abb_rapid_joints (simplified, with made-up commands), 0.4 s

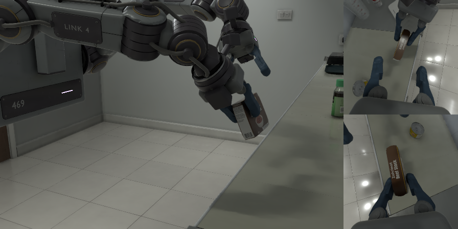R joints 123 3 25 54 -13 -42 -76, 591 -27 174, 37 58 -73, 91 -6 41, 23. L joints 132 13 38 65 7 -46 -91, 563 61 221, 35 -57 -74, -92 -6 -40, 72. Torso joints 416. Base. Camera 766 -652 342, -44 86 -26, 89 45 -1
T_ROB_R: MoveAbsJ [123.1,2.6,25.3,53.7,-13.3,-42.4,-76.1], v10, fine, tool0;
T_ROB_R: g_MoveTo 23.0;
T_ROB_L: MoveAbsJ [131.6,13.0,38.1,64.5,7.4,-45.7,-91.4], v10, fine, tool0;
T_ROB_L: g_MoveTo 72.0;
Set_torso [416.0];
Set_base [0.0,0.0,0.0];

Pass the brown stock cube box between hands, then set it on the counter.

T_ROB_R: MoveAbsJ [121.2,2.4,25.7,49.2,-15.6,-46.9,-78.7], v50, fine, tool0;
T_ROB_R: g_MoveTo 20.4;
T_ROB_L: MoveAbsJ [130.0,12.9,38.2,62.5,5.3,-46.6,-93.6], v20, fine, tool0;
Set_base [-0.1,-0.1,0.0];
